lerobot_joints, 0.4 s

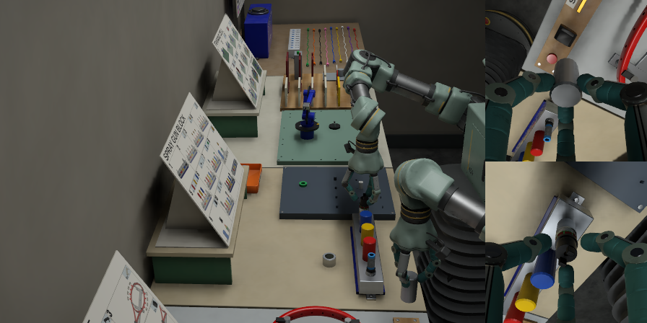R joints 113 19 -101 114 -99 94 68, 399 -33 103, 0 0 -100, -100 9 0, 35, tips 0 -25 146, 22 13 146, -22 13 146. L joints 120 74 -96 110 -127 139 40, 380 423 171, 0 0 -100, 57 82 0, 26, tips 0 21 146, 18 -11 146, -18 -11 146. Torso joints 299. Base. Camera 693 1539 1037, 2 -89 -46, -100 0 -5
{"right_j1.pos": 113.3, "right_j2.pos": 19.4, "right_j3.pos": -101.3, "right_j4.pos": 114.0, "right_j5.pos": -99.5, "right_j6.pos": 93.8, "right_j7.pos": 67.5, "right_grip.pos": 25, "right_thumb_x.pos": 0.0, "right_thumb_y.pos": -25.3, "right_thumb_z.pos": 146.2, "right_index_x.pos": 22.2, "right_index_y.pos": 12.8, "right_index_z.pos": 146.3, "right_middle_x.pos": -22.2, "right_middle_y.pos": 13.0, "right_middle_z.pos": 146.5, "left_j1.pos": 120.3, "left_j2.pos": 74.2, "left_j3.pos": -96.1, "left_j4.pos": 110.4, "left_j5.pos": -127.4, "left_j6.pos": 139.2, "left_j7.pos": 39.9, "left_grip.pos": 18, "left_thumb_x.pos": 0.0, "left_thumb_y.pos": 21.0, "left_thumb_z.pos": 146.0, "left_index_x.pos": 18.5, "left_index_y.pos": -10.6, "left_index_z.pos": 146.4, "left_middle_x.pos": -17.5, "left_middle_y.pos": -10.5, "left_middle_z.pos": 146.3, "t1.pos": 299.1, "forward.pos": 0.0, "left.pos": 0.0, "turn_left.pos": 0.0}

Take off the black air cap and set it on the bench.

{"right_j1.pos": 112.7, "right_j2.pos": 19.3, "right_j3.pos": -101.6, "right_j4.pos": 114.3, "right_j5.pos": -100.1, "right_j6.pos": 93.3, "right_j7.pos": 68.2, "right_grip.pos": 25, "right_thumb_x.pos": 0.0, "right_thumb_y.pos": -24.5, "right_thumb_z.pos": 146.1, "right_index_x.pos": 21.6, "right_index_y.pos": 12.4, "right_index_z.pos": 146.2, "right_middle_x.pos": -21.9, "right_middle_y.pos": 12.7, "right_middle_z.pos": 146.5, "left_j1.pos": 120.3, "left_j2.pos": 74.1, "left_j3.pos": -96.0, "left_j4.pos": 110.4, "left_j5.pos": -127.4, "left_j6.pos": 139.3, "left_j7.pos": 40.0, "left_grip.pos": 8, "left_thumb_x.pos": 0.0, "left_thumb_y.pos": 6.6, "left_thumb_z.pos": 139.7, "left_index_x.pos": -2.3, "left_index_y.pos": -0.3, "left_index_z.pos": 135.4, "left_middle_x.pos": 3.8, "left_middle_y.pos": 0.8, "left_middle_z.pos": 134.1, "t1.pos": 299.2, "forward.pos": -0.2, "left.pos": 0.1, "turn_left.pos": 0.0}
